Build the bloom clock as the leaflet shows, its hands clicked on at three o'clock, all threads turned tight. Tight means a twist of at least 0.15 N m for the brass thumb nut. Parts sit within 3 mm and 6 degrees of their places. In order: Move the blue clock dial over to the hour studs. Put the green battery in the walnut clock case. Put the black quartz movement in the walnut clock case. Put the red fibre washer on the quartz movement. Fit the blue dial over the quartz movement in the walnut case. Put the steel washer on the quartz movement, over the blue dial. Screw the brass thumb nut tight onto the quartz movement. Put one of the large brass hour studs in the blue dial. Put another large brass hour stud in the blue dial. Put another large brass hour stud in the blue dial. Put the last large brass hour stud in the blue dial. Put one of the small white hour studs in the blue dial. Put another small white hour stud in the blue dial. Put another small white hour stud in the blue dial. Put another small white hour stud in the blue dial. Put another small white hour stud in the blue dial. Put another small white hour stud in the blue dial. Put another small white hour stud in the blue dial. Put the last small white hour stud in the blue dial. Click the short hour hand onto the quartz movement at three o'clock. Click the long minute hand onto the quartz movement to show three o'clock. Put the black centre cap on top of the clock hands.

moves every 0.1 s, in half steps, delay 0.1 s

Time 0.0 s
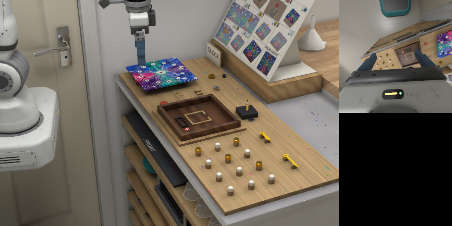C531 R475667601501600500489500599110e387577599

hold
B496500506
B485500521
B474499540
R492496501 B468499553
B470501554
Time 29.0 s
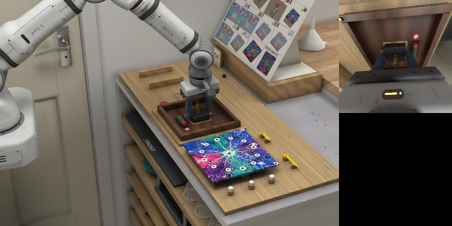C531 R516733633498598521408506462055e446617610

R498504502503500510500
R500508502505500514500
R502510500505500510500
R502510500503500506500
R502504500
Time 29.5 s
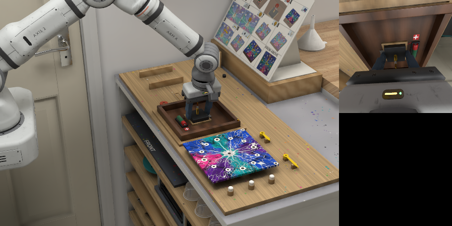C531 R516735633491597524408500461055e449621609

hold
hold
R500500500
hold
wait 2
R500500500500500500510
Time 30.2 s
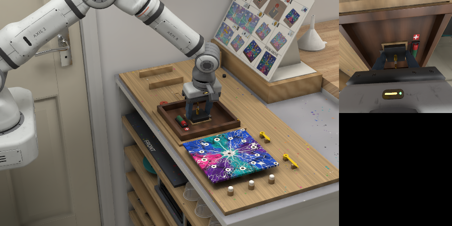C531 R516735633490597524408500461055e449621609

R500500500500500500508
hold
R500500500
R500498500
R494482505
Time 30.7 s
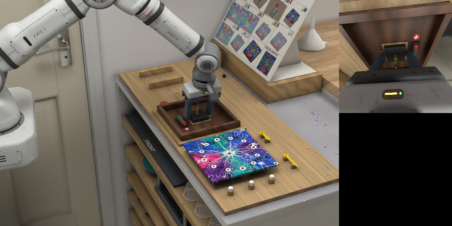C531 R516735633490597524408500461063e449621609

R485462513498500498500
R461460538492500497500
R437472566483500493500
R419488583477500492500
R411496590475500490500
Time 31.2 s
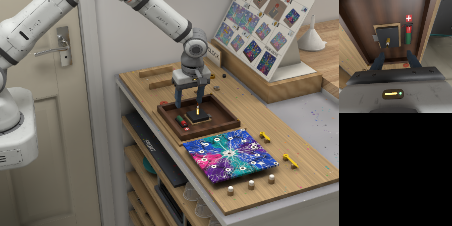C531 R507728642493598516408500462063e442613615

R415510584477500490500
R426524573481500492500
R452540548488500495500
R476546524
R493532507
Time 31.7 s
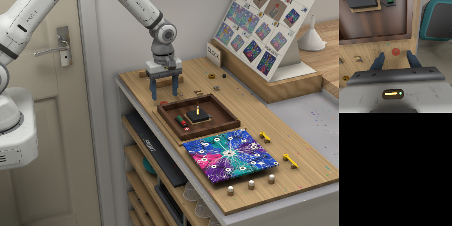C531 R489734660501600500408500462063e431608631

R498512500
hold
hold
hold
R500512502500500500477
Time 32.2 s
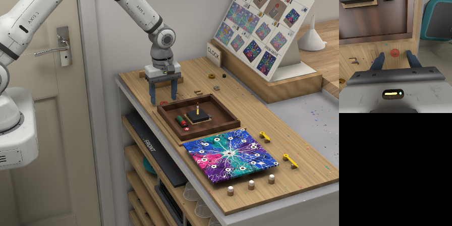C531 R489737661500600500408500462063e432610632

R501522506
R501518506
R502506502
hold
hold
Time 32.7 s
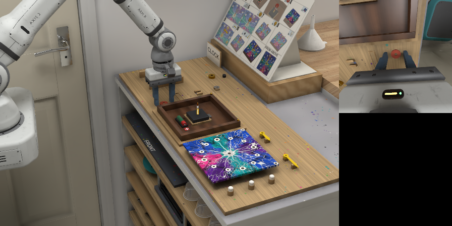C531 R489740662501600500408501462040e434612633

hold
hold
R498500500500500502460
hold
hold
hold
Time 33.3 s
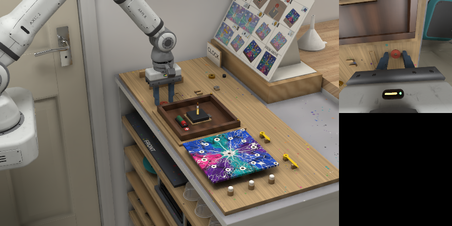C531 R489740662500600500408500462034e434612633

hold
hold
R500490500
R500472500
R507450493
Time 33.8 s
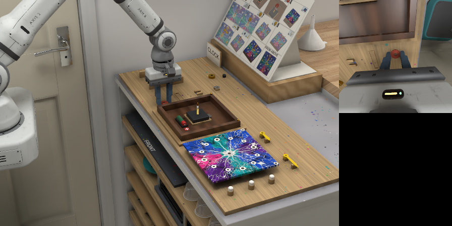C531 R489739662500600500408500462027e434611633

R517432483
R535434463
R557448441
R572466424
R577478417
